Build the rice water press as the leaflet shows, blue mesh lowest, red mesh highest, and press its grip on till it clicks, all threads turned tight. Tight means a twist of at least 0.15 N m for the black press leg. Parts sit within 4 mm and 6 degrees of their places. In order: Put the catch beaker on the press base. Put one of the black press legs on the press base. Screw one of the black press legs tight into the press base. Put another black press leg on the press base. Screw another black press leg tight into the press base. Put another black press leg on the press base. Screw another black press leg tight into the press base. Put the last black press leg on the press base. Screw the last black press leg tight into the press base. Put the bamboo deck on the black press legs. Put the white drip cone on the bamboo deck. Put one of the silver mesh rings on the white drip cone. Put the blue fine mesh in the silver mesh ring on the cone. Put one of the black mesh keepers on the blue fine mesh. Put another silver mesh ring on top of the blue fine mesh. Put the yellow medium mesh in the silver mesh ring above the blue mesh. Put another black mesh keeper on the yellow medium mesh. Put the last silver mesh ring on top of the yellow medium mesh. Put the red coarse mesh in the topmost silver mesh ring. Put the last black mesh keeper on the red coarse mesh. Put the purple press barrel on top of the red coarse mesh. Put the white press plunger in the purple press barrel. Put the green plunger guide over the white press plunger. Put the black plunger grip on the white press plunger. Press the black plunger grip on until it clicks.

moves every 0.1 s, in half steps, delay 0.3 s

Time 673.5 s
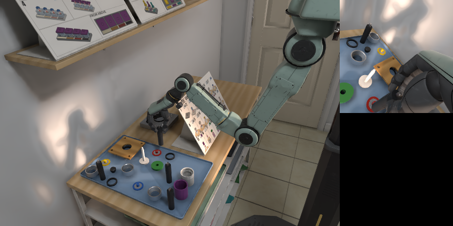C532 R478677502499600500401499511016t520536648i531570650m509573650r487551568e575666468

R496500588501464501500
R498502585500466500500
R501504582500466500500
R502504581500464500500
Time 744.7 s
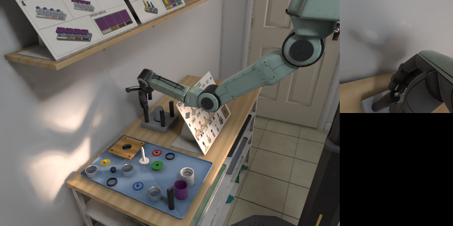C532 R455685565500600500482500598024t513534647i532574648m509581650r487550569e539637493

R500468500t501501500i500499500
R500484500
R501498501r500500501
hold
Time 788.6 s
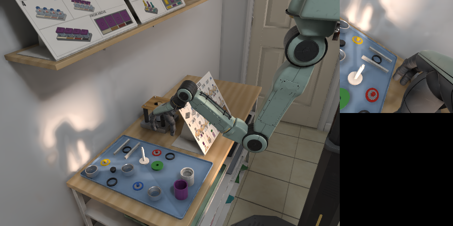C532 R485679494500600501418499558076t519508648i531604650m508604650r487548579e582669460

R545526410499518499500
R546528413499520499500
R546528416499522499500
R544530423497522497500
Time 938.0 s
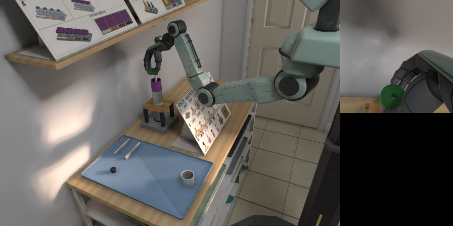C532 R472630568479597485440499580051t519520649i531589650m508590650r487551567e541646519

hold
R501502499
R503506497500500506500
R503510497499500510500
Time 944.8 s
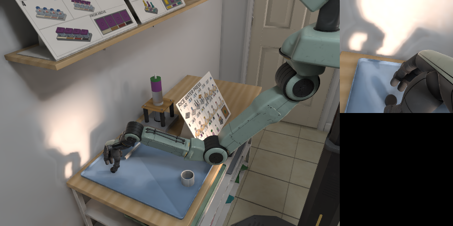C532 R423707471479597484440500580038t519527649i531584650m508585650r487548580e538678456

R500504500t500505500i500494500m500494500
Rt500505500i500494500m500494500
Rt500505500i500494500m500494500
Rt500500499i500499499m500497499
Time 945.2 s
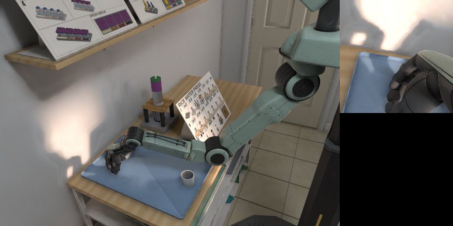C532 R423712472479597484440500580025t519533649i531577650m508578650r487548580e539679456

Rt501506498i499497498r500500499
Rt501510497i499496498m499496498r500500497
Rt501513497i499494499m499495498r500500496
Rr500500496
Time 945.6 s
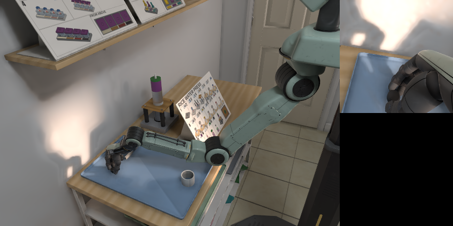C532 R423712472479597484440500580022t519533649i531574650m509575651r487548580e539679456

Rr500500496
R500496500r500500497
R500490500r500500497
R500482500t501508498i499495498m500496498r500501497
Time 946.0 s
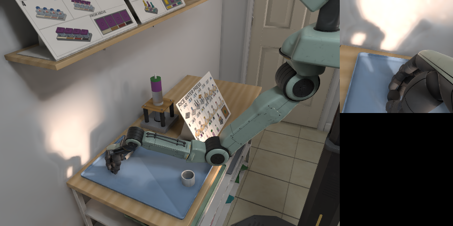C532 R423712472479597484440500580020t519535648i531574650m508575650r487548576e539679456

R500480500r500501497
R500486500r500501497
Rm500497499
Rr500501498
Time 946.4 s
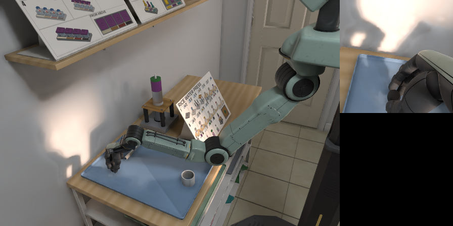C532 R423710472479597484440500580020t519535649i531574650m508575650r487549572e539679456

hold
R501496501
R507474510501500501500r500501499
R516452524
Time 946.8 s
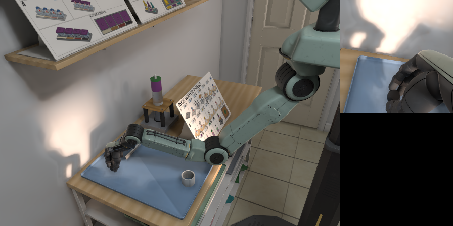C532 R423709472479597484440500580020t519535649i531574650m508575650r487550569e539679456

R530438541503498503500
R540432556506496503500
R543434564507496504500t501510498m500496499
R545436569507496504500t501511498i499494499r500501500
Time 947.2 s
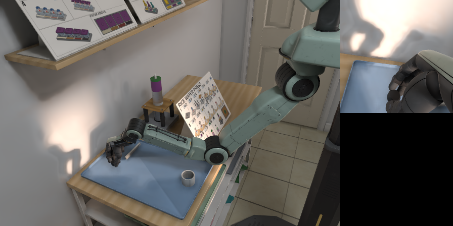C532 R425701475478596485440499580020t519535649i531574650m508575650r487551568e539679457

R543438570507496504500
R542436572506496503500i499493498
R539436572504498504500m500495498
R536436572504498504500
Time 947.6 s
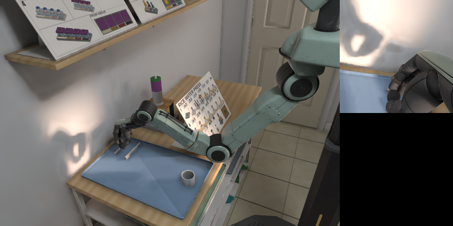C532 R435687490475596490438492578020t519535649i531574650m508575650r487552568e543681462

R535436573504498501500t501509497i499495498m500496498
R534434575t501508498m500497499
R532434573501500501500i499496499
R531434575
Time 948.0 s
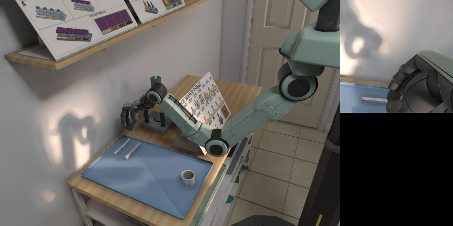C532 R443673506472596493437487576020t519535649i531574650m508574650r487552568e543681470

R532436576500502500500
R532438576499502499500
R532440579497502497500
R534442580496504496500
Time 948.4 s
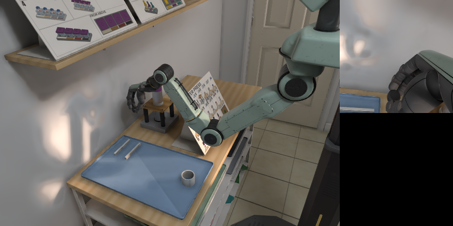C532 R450658523471596493437486576020t519535649i531574650m508575650r487552568e540675482

R535444582496504496500
R536448580496502496500
R539452583494502494500
R542454586494504494500
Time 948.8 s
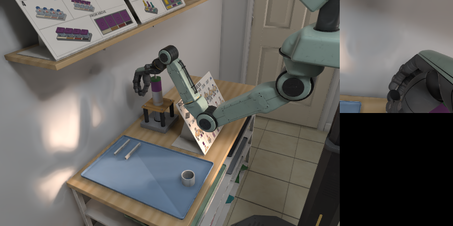C532 R458645540473596491438490578020t519535649i531574650m508575650r487552568e538665495

R544460584494504494500
R543466579494504494500
R536476563
R527486543499502499500
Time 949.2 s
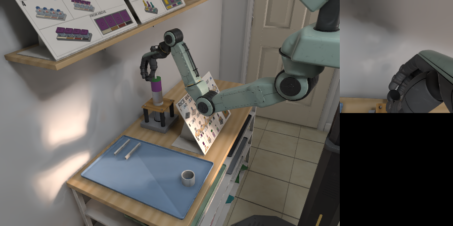C532 R466634559477597488439496579020t519535649i531574650m508575650r487552568e538653510

R513494521
R503498506499500499500
hold
hold
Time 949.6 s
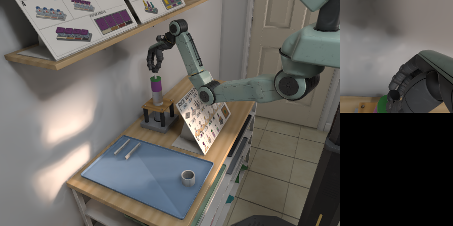C532 R474630571479597485441499580020t519535649i531574650m508575650r487552568e542645520

R500506497507500498500
R501512496513500496500
R500516494508500494500
R500516497
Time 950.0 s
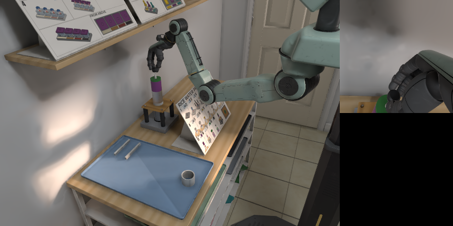C532 R474630571480597485440500580020t519535649i531574650m508575650r487552568e542644521

R501516499
R501516501
hold
R499502499
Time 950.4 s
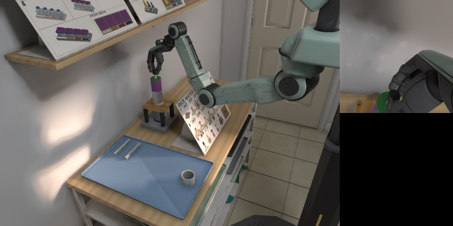C532 R474634570482598490440497580020t519535649i531574650m508575650r487552568e542648518

hold
hold
R500500500t502507499m500498499
Rt501502500i500499500m500499500
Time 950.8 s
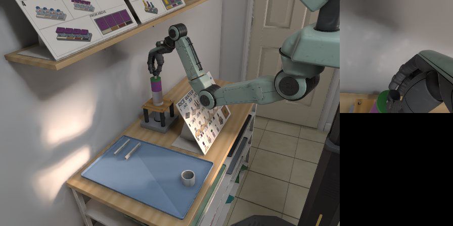C532 R474635570482598490440497580020t519535649i531574650m508575650r487552568e542649518

Rt500499500i500501500m500501500
R500498500501500501500
R500488500504500507500t500499500i500501500m500501500
R501478499506500511500t500499500i500501500m500501500
R507474496507500513500t500497500i500503500m500503500
